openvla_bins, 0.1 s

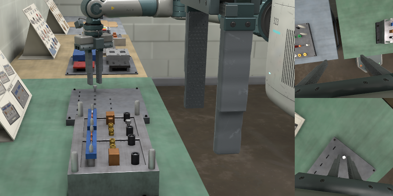R -190 -63 1535, -1 96 29, 80 -16 57, 25. L 67 21 472, -1 96 29, -12 -29 95, 128. Base. Camera 435, 1 -96 -29

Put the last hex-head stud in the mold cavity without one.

128 132 129 128 130 128 50 128 128 128 128 128 128 255 128 128 128
